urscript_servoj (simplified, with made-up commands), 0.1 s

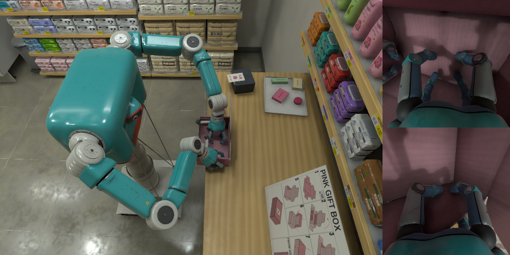R joints 52 37 -66 111 -154 84 -55, 491 -135 890, 59 0 -81, 56 -72 41, 12, tips 0 -18 120, 17 0 122, 0 8 118, -7 0 118. L joints 82 26 -91 79 -85 53 -156, 475 2 883, 1 -31 -95, -75 63 -22, 50, tips 0 32 123, 32 0 123, 0 -32 123, -32 0 123. Torso joints 492. Base. Camera 430 -581 1891, -7 54 -84, 100 6 -5
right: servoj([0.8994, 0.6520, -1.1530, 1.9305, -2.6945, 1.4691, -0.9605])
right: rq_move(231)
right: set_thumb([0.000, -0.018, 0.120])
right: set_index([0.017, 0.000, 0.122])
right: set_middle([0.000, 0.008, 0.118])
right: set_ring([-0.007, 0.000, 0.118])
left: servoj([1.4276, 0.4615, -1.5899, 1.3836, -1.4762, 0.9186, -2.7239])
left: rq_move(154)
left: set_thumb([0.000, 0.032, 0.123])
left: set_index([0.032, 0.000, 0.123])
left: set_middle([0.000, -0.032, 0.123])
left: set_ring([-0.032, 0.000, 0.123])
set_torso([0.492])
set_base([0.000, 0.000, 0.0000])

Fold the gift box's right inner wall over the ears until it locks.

right: servoj([0.9009, 0.6491, -1.1531, 1.9254, -2.6974, 1.4694, -0.9591])
right: rq_move(235)
right: set_thumb([0.000, -0.019, 0.120])
left: servoj([1.4062, 0.4537, -1.5938, 1.3690, -1.4795, 0.9012, -2.7397])
left: rq_move(147)
left: set_thumb([0.000, 0.035, 0.125])
left: set_ring([-0.041, 0.000, 0.126])
set_base([0.000, 0.000, 0.0001])
